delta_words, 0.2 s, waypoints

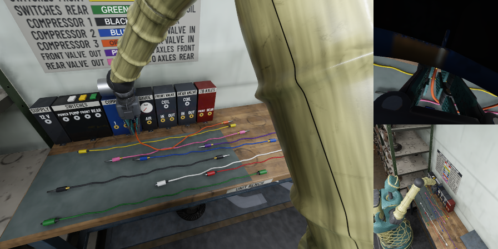R -228 439 529, -2 100 10, 97 0 24, 13. Head -4 39. Camera 500, 0 62 78, 100 0 0

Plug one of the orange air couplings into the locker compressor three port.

R left 1 up 1 away 7 tipaway 1 close 13
